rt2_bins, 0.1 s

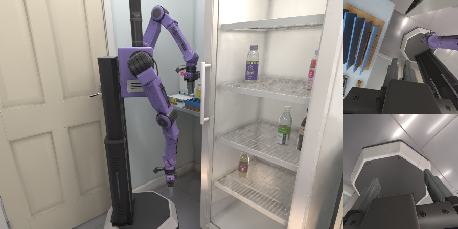R 199 -89 469, 0 0 -100, 0 -100 0, 94. L 361 80 1057, 0 0 -100, -65 -76 0, 15. Base. Camera 109 -1268 1341, 9 95 -30, 99 -10 -2

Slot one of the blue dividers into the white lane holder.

0 128 128 128 128 128 128 0 132 138 125 129 127 124 214 128 128 128
